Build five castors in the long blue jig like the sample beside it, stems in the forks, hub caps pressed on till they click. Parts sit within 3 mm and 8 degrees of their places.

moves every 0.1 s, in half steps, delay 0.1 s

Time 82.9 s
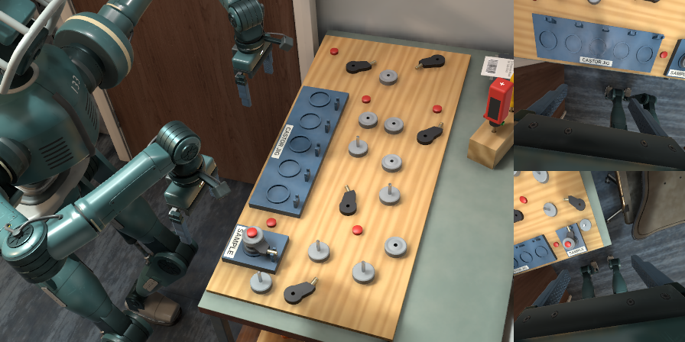C549 R442771462500600500457499410110e383728418 L469785567501600500456500410110e428722630

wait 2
L501500504500498500500
L503502507499496498500
L505502513497494499500
L506504517496492500500e488508513
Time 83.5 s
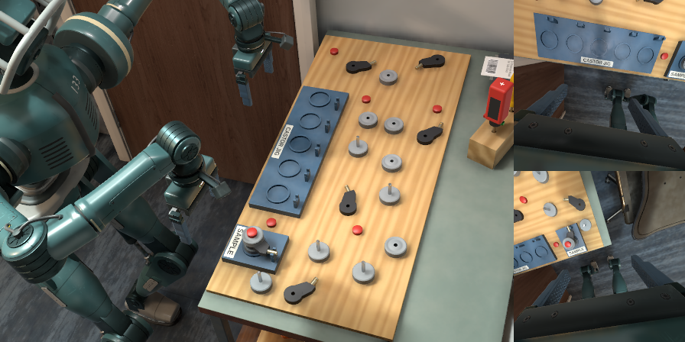C549 R442771462500600500457499410110e383728418 L469785568501600499457500410110e427723631

L508504521495490498500e485512517
L507508523495490498500e482516520
L507510525495488498500e481522522
L508514527493486498500e481528522
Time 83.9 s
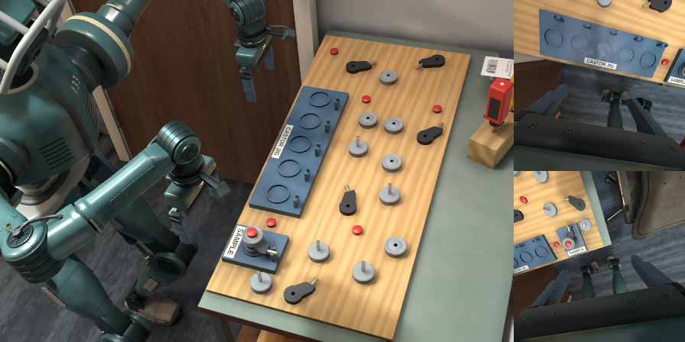C549 R442771462500600500457499410110e383728418 L470786573502600496464497407110e424726635

L507518525491486499500e480536525
L505522519489486500500e483540522
L505526513487486499500e484546519
L506530504487488499500e489552515
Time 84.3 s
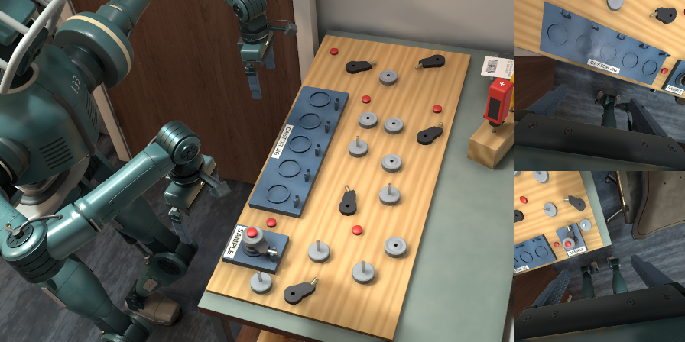C549 R442771462500600500457500410110e383728418 L472790578504599489474490404110e420733639

L504534494485490501500e494558511
Re499500498 L502536484485494501500e498560505
L502538471484496502500e503564501
L501538459484498502500e512566491
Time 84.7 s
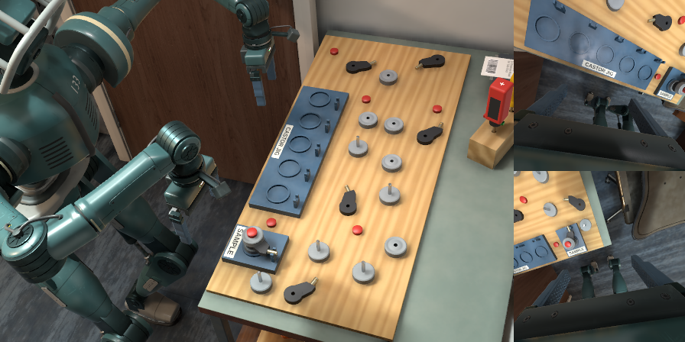C549 R442771462500600500457500410110e383728418 L473797576505598478480480404110e418745642

L502536444485502501500e520564484
L501530429485506501500e529562474
L499524419487510499500e536554465
L498520411489514498500e539546462
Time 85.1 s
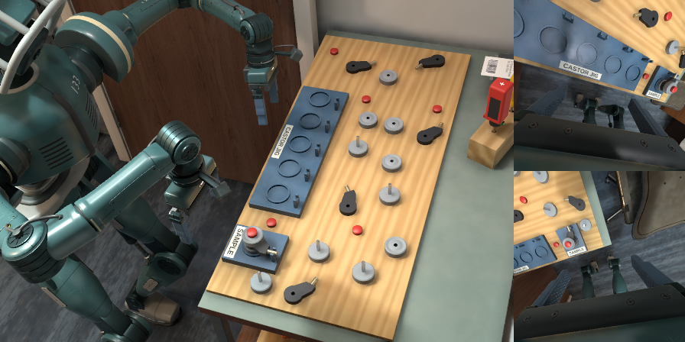C549 R442771462500600500457499410110e383728418 L473804563503595467479469407110e422759639

L495514403490516495500e543540456
L494506400492518495500e547530450
L490500397493520494500e551520444
L489494399496522491500e554506439
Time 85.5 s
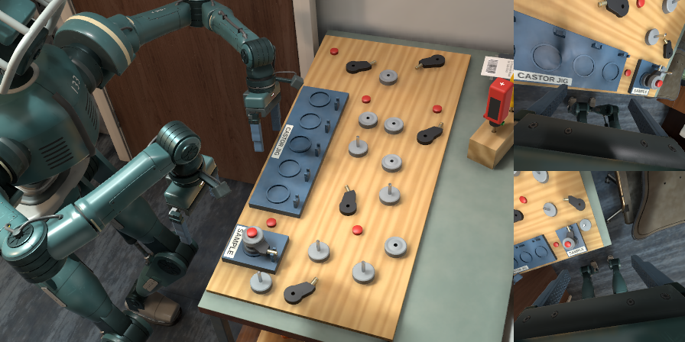C549 R442771462500600500457499410110e383728418 L472807543501592461466464413110e432768629

L487490404499524487500e551500438
L486486407501524485500e549490438
L485484416502522484500e545480440
L483482423504522483500e543472439
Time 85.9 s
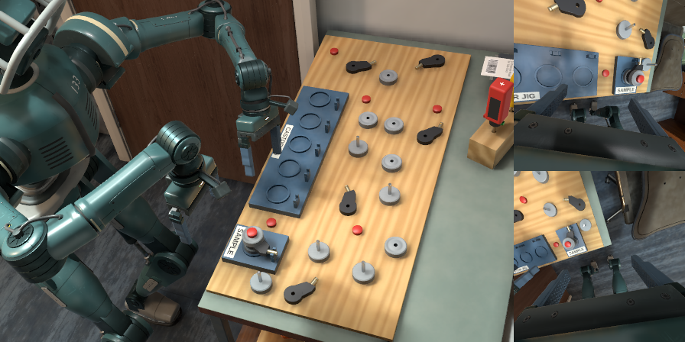C549 R442771462500600500457499410110e383728418 L470805523503592461449468420110e443768616

L484482431506522483500e537470441
L487484439506520483500e532466445
L491484448507518480500e527462449
L492484456507516480500e523460453
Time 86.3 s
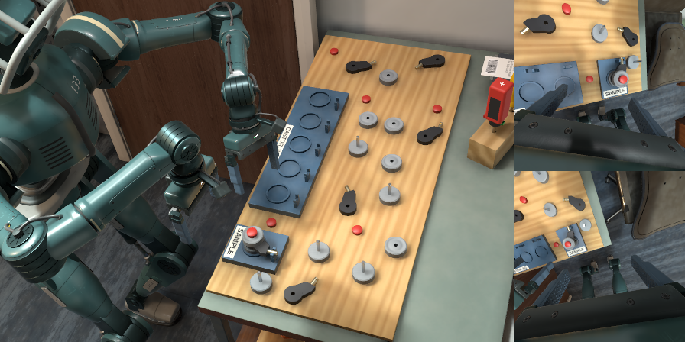C549 R442771462500600500457499410110e383728418 L467801509509593464434479428110e451761603

L493484464508514482500e518458459
L496488472507512484500e513464463
L500488477507510484500e510468470
L499490481506508487500e508470476
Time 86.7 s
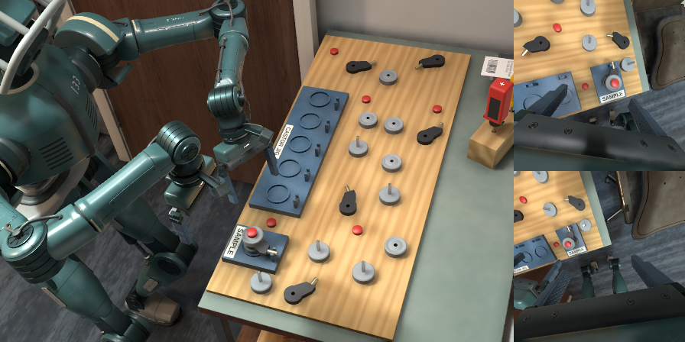C549 R442771462500600500457499410110e383728418 L466799501518593468425492434110e455753594

L499492485505506490500e505474481
L501496491503504492500
L500496496502502495500
L501498497
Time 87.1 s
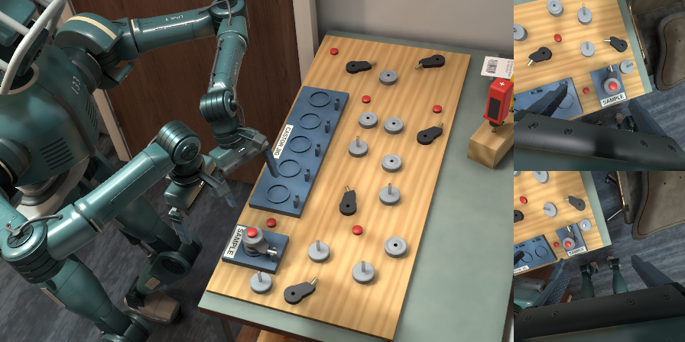C549 R442771462500600500457499410110e383728418 L466797499523593471423499437110e456748590

hold
L500500500
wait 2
B503502505
B511506518
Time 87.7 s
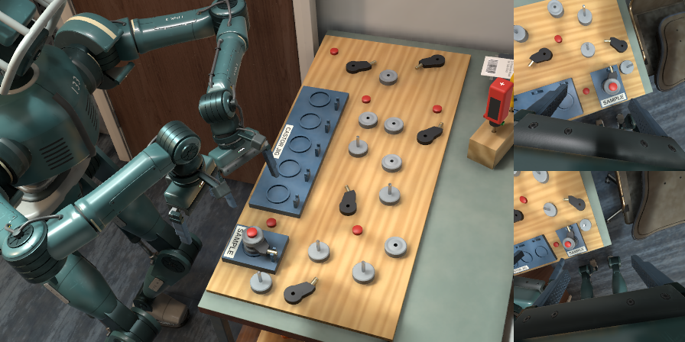C549 R442771462500600500457499410110e383728418 L466797499524593471423500437110e456748589

B521512535
B530518550
B536523561
B540525568
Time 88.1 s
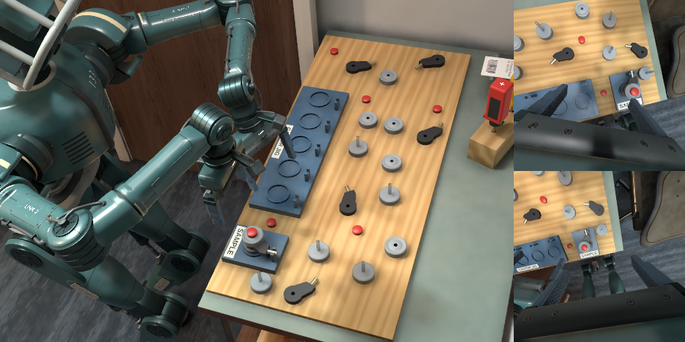C549 R459771475500600500467500406110e401728423 L479797513527593474430500428110e459748600

B541525570
B538524565
B533521556
B524515542
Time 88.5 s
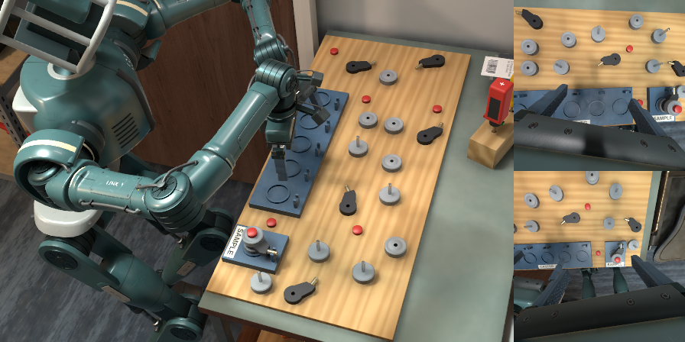C549 R487771501499600499486499401110e440728439 L499797543531593479445500416110e462748624

B514508524
hold
hold
hold
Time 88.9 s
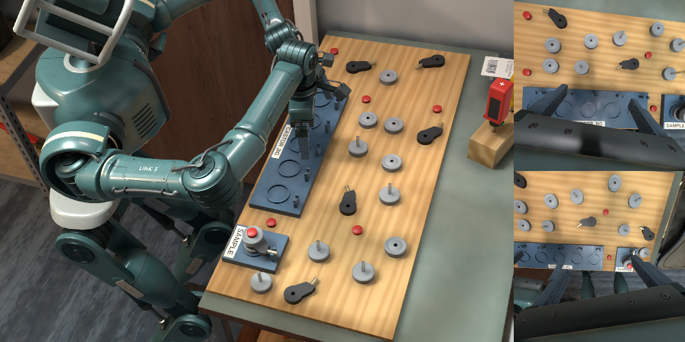C549 R495771511500600499493499400110e456728448 L504797553532593481451500413110e462748634

hold
hold
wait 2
R500498500 L500498500
R500488500e500488500 L500488500e500488500
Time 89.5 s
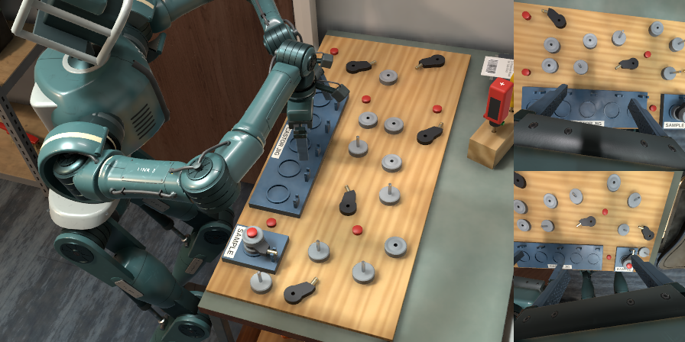C549 R494771510500600499492499400110e455728448 L504797553533593481451500413110e462748634

R500478500e500478500 L500478500e500478500
R500476500e500476500 L500478500e500476500
L500490500
hold
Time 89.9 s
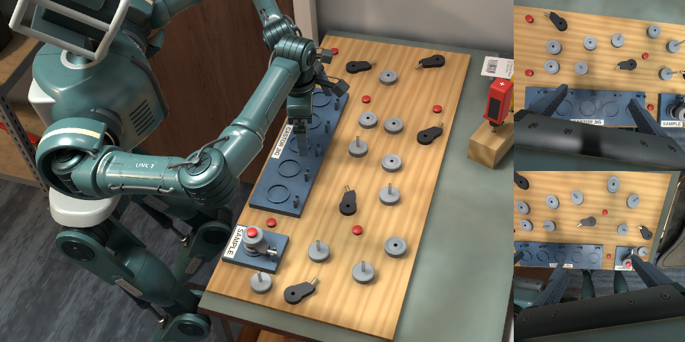C549 R494767510500600500492500400110e455724448 L504793553533593481451500413110e462744634

hold
hold
hold
R486500480500502500460 L519500482500500500460
R468502455500506500460 L541502463500500500460
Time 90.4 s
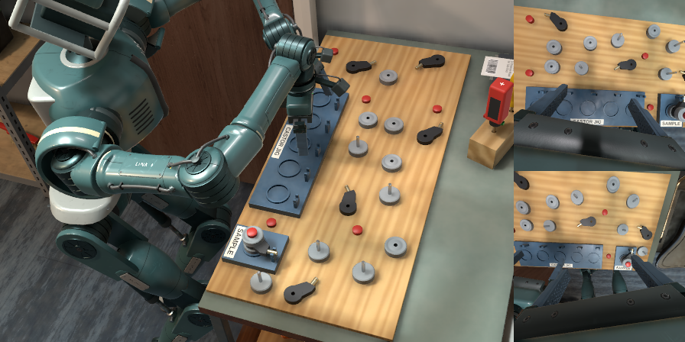C549 R494767510500600499492499400110e455724448 L504793553533593481451500413110e462744634

R450506425500510500460 L565504436500500500460
R439510408500514500460 L585506420500502500460
R433520399500518500460 L595512412501502497460
R431534398501522502460 L595520412501500497460e531506381
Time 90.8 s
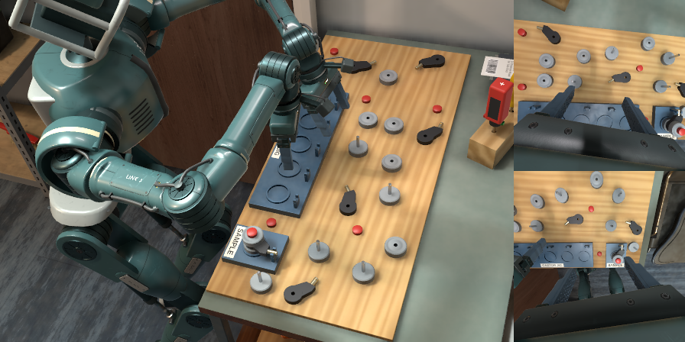C549 R485768497500600499486499401082e447726433 L516794541532593481450499413081e469745620

R433550404501524502460e413530413 L588536417499500498460e520514381
R441562413501522502460e414530426 L580548424499502498461
R450576425500522500500 L563562441
R458590437498522501500 L542570460
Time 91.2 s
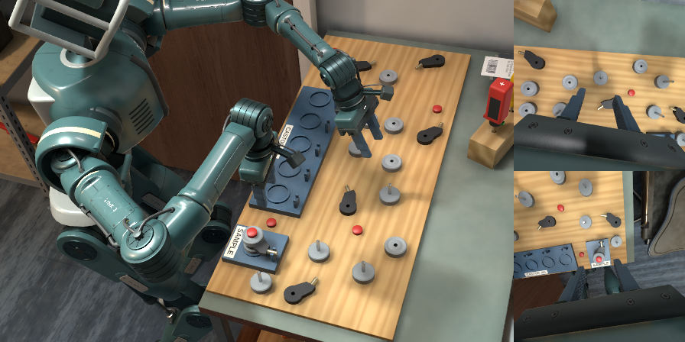C549 R472778477500600500470500405046e430732415 L535801524532593481450500414045e474748595

R466602451498522501500 L526562479
R475610463500520500500 L512546491
R484606474500516500500 L504526499
R490594485500512500500
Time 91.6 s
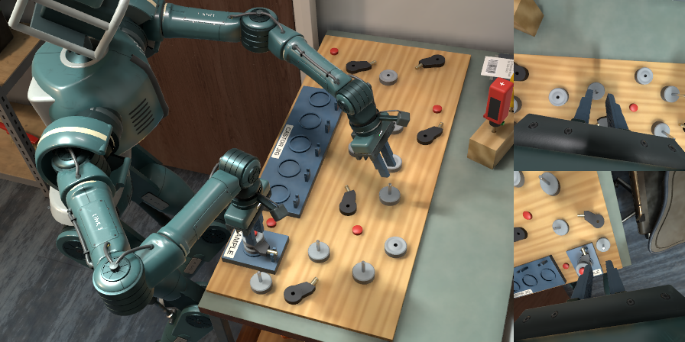C549 R465799466500600500455500411024e417742407 L541813518532593481449500414024e473755583

R495570493500508500500
R499548496
R500524500
R500508500
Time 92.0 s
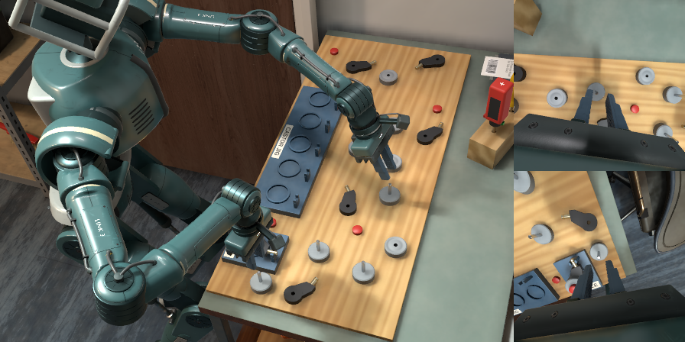C549 R463814464500600500450500414024e415747407 L541814518532593481449500414024e473756583

hold
hold
R499518503500502500500e508496503 L504516500
R499538503e511506506 L508534499
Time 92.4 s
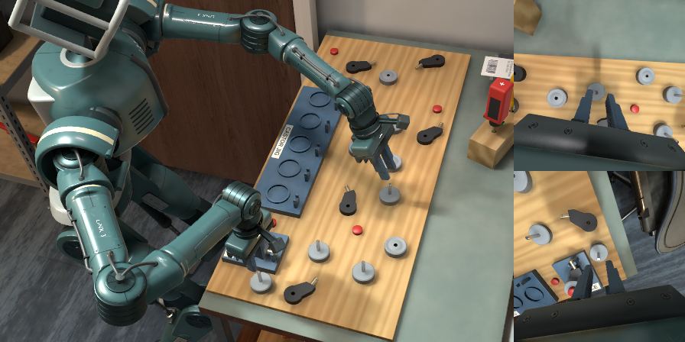C549 R463816464500600500450500414024e416747407 L541815518532593481449500414024e473756583

R501548502e508514503 L508544499
R500548500e508516505 L506540498
R500540500 L502536499
R500536500 L500534500
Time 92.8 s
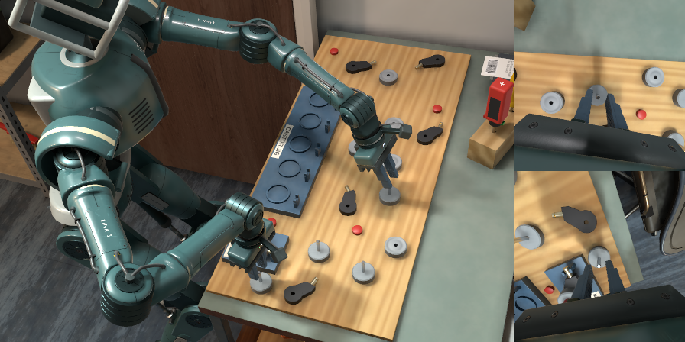C549 R463825464500600500449500414024e417749408 L543823518532593481450500414024e471760580

R500536500 L500536500
R500536500 L500534500
R500526500 L500526500
R500514500497500499476 L500514500500502500476
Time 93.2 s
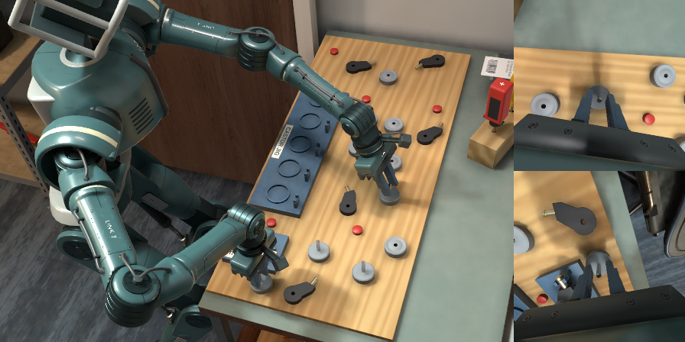C549 R463833464500600500449500414024e419752408 L543830518532593481450500414024e470764577

hold
R498502501500500500500 L500502500500500500500
R500500500
hold
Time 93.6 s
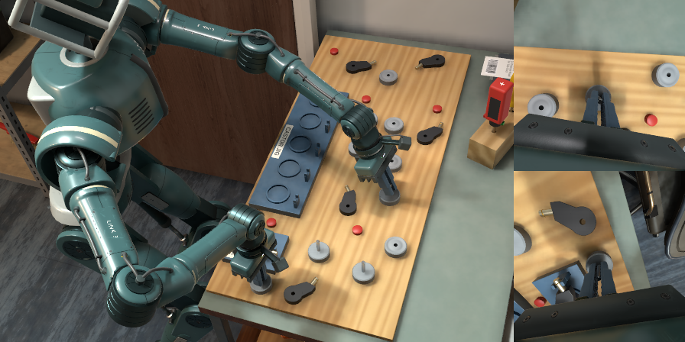C549 R463834464500600500449500414007e419753409 L543832518532593481449500414007e470765576

hold
R500496500 L500496500
R500472500 L499478503
R501446502 L497454508
R503422507 L483438528e519464572
R505414519 L467436553
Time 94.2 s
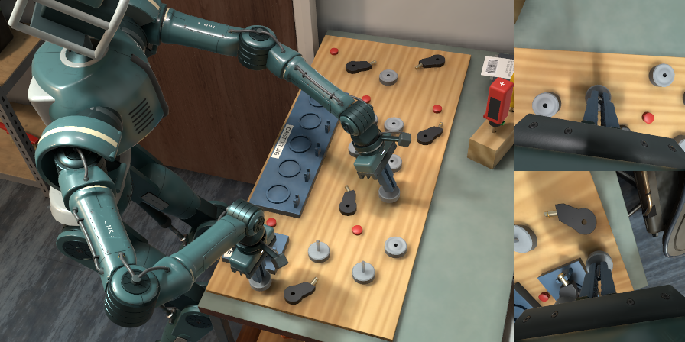C549 R463828464500600500449500414007e418751408 L542827519532593481449500414007e471763579

R516424552 L450450581
R525444587e580478540 L439464598
R533464614 L433480609
R537478625 L430488613
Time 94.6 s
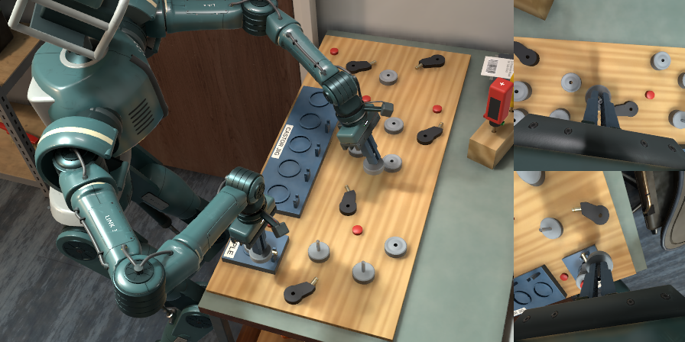C549 R466813474500600500449500414007e426746412 L533816534533592481449501414007e472756605

R540490632502500499500 L427496612e456488624
R539496635 L427500612e446484617
R538498633 L429500611499500503500
R538500633 L433500609
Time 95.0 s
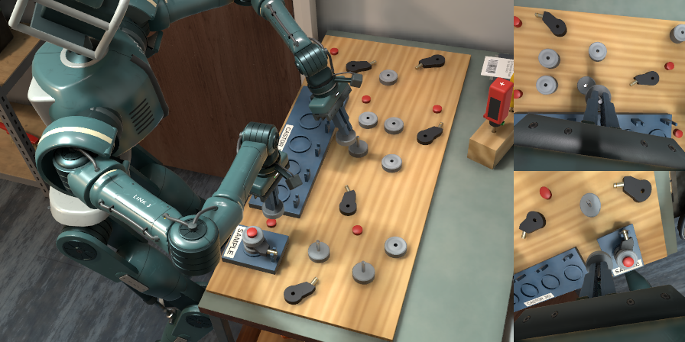C549 R474810501500600499449499414007e448746431 L518814557533592481449501414007e463753631

R540504631 L439504597
R538510627 L449506580501500502500
R534522611e533512614 L464512557
R528532590e520516595 L478516536
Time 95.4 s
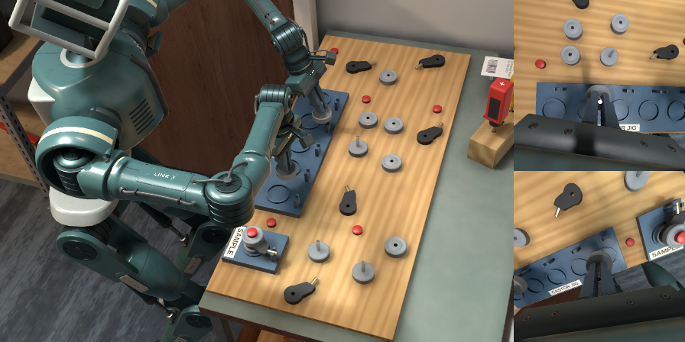C549 R481811528500600499449499414007e461748457 L505814577533593481449500414007e448752650

R520538557e509520563 L489512517
R511536528 L496504506
R505524509
hold
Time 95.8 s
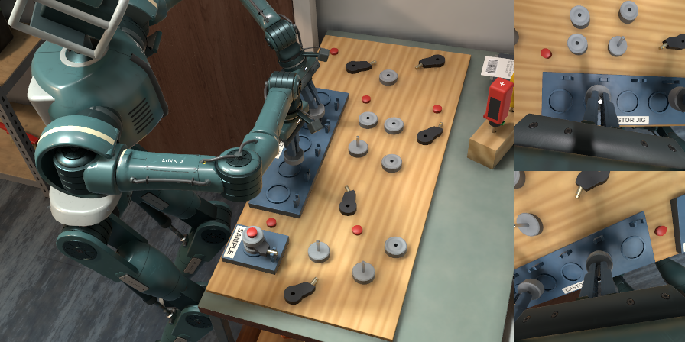C549 R485818542500600499449500414007e464752471 L502817582532593481449500414007e444752654

hold
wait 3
R499500498
hold
hold
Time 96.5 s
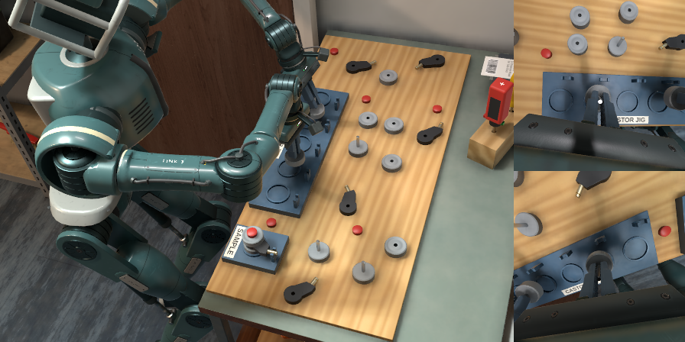C549 R485819543500600500449500414007e464752471 L502817582532593481449500414007e444752654

hold
R491506504 L491508505
R480514510 L485516510
R477522513 L481524512
R483524511 L485526510
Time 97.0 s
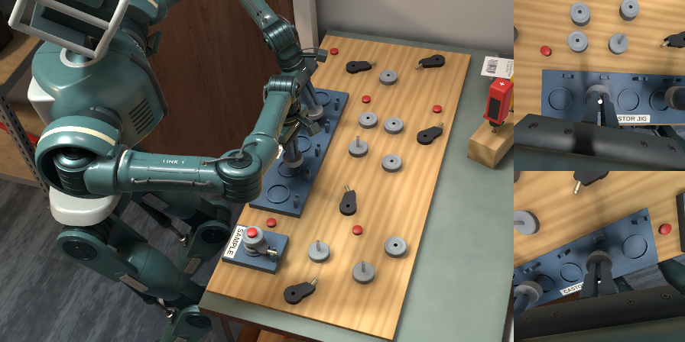C549 R483820543500600500449500414007e464753472 L501818583532593481449500414007e443753654

R489526504 L490528506
R494526502 L494526502
R498520501 L498520501
R500514500 L500514500
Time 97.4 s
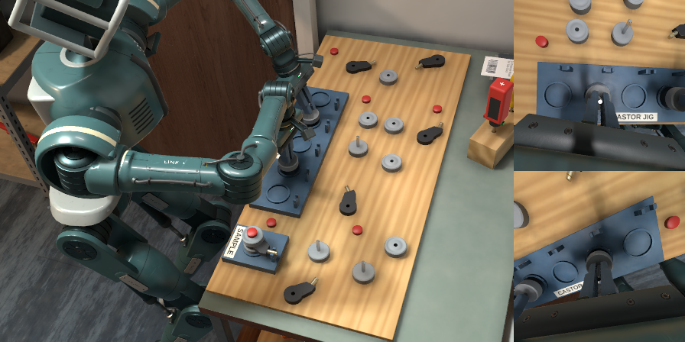C549 R481826545500600500449500414007e463756473 L498824584532593481449500414007e441755655

R500510500 L500510500
R500510500 L500510500
hold
hold
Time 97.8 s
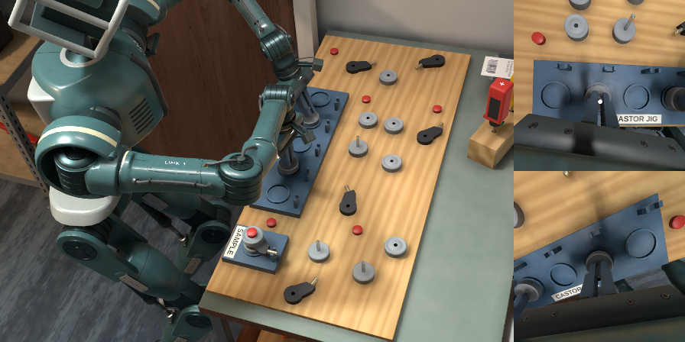C549 R481828545500600500449500414007e463757473 L498827584532593481449500414007e442756655

hold
R500500500500500500517 L500500500500500500517
hold
hold
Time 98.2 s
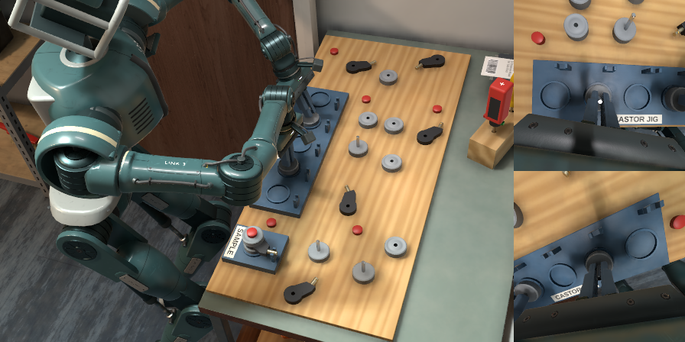C549 R481829545500600500449500414012e463758473 L498827584532593481449500414011e442756655

hold
R500486500 L500488500
R500464500 L500462500
R503448497 L505446496
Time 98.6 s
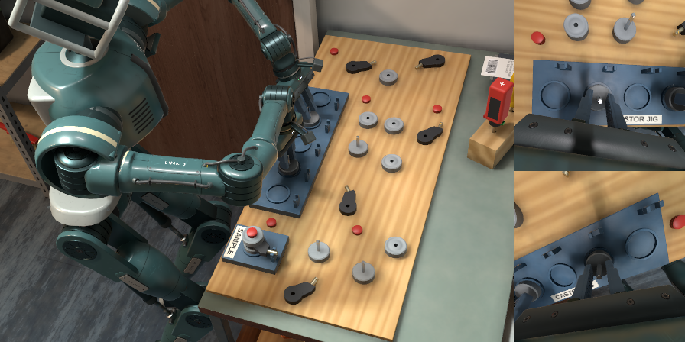C549 R481828545500600500449500414024e463757473 L498826584532593481449500414024e441755655

R505448490 L513448489501500502500
R516462468 L530466473505500507500
R532480438 L559486452510500515500e577492434
R544496414 L578500436516500524500e603490396
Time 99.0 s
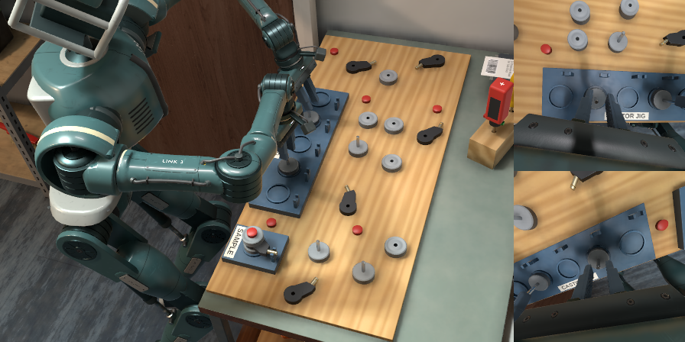C549 R482818542501600500449500414024e464752470 L501816582531594482449500414024e444753653

R550502401 L584504429520498531500
R554500396 L580504430520498529500
R556500390 L574510435516500526500
R558500388 L559518447512500519500
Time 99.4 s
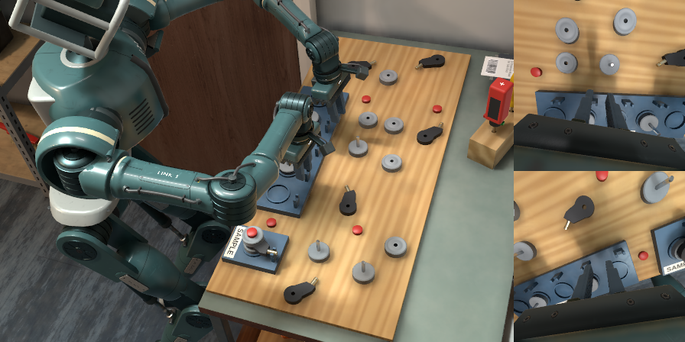C549 R492817522500600500449500414024e461751455 L518817567511599494450500414024e465752628

R557500386 L538526466509500512500
R557500386 L521526483504498505500
R556500389 L509518496
R556500389
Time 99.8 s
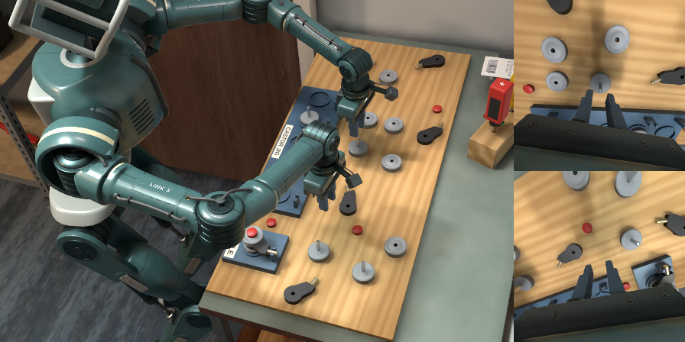C549 R505817499500600500449500414024e456750443 L527821559500600500450500414024e472754609

R558502388498498501500
R552506396
R545514410
R535520429
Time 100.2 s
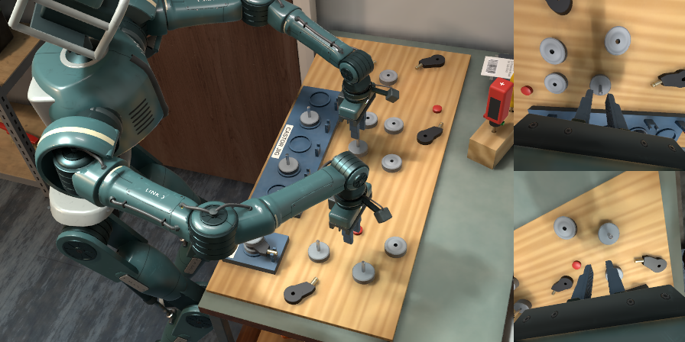C549 R517818476500600500450500413024e453751439 L527822559500600500450500413024e472755609

R522526457
R512524480
R504514494
hold
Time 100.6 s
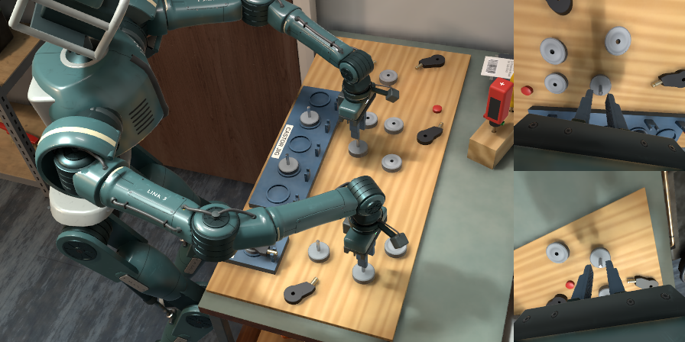C549 R522822466500600500450500414024e453753440 L527822559500600500450500413024e472755609

R500500500
hold
L499502498
L499510496
L498518494
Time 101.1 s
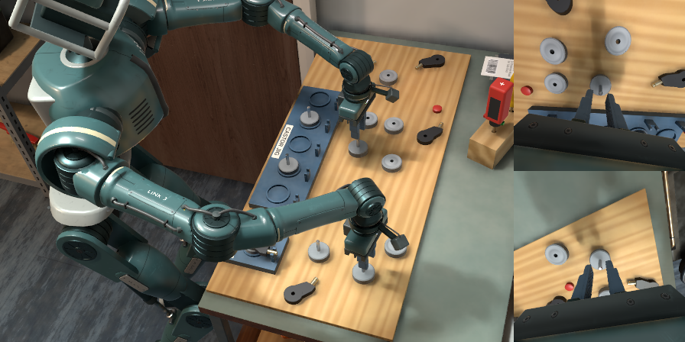C549 R522823466500600500450500413024e453754440 L527822559500600500450500413024e472755609

L499528496
L499532498
L500536500500502500500
L501532502
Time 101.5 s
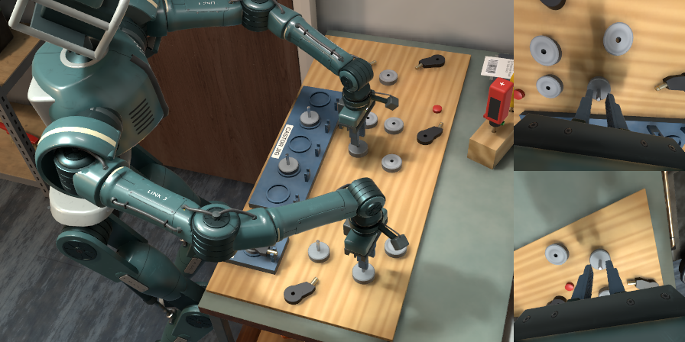C549 R522823466500600500450500413024e453754440 L527828558500600500450500413024e472758607

L498524501
L500512500500500500476
hold
hold
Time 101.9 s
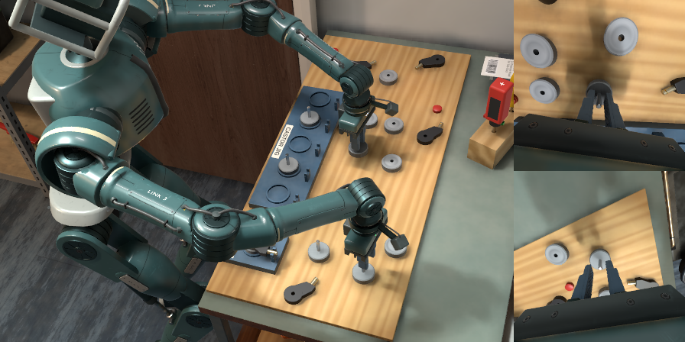C549 R522823466500600500450500413024e453754440 L527832559500600500450500414014e471760606

hold
hold
hold
L500490500
L500468500
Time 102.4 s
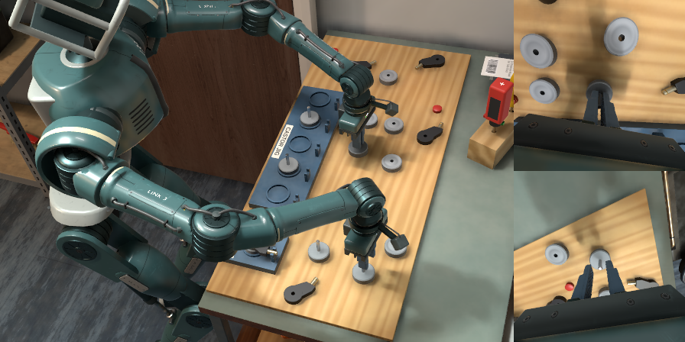C549 R522823466500600500450500413024e453754440 L527832559500600500450500414007e471760606

L497448508e502468521
L487440533e495460549
L477446562
L464462591
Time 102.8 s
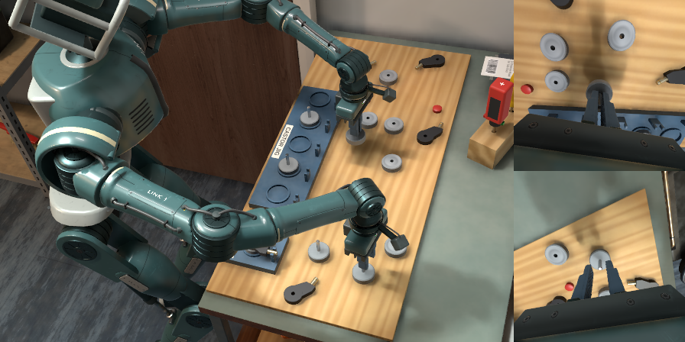C549 R522823466500600500450500413024e453754440 L525822563500600500449500414007e471755611

L456476609
L454488619
L457494611
L461500599501500502500e448488576
